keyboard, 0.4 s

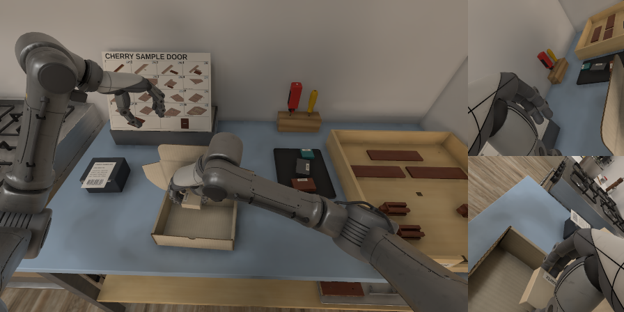R -124 554 377, 2 99 10, -99 1 13, 50, tips 13 15 134, 25 81 135, 7 82 135, -11 82 131. L -225 346 494, 13 99 11, -75 17 -64, 45, tips 14 -20 134, 25 -81 135, 6 -81 135, -11 -82 131. Base. Camera 670, 0 70 71, 100 0 0

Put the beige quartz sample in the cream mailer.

R> a22 f1 w4 q2 x15 L> x1
